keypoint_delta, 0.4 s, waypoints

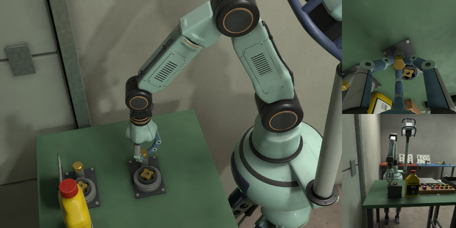R -95 1098 893, -1 100 0, 72 1 -70, 23, tips 0 -21 146, 17 9 146, -16 9 146. Base. Camera 1172, -1 72 69, 100 1 0

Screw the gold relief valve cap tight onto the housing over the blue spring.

R500502500533500498467500502t500511496i488493494m513491493 B500500500
